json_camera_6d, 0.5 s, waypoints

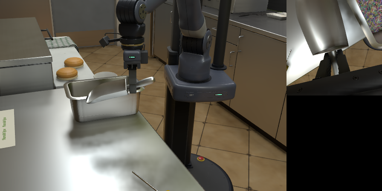R -31 -23 920, 1 94 34, -1 -33 94, 16. Camera 517, 2 -91 -42
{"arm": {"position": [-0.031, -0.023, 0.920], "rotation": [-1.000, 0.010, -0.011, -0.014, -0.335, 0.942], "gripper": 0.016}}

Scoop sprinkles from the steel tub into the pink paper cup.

{"arm": {"position": [-0.020, -0.119, 0.986], "rotation": [-0.973, 0.229, 0.029, -0.041, -0.296, 0.954], "gripper": 0.000}}
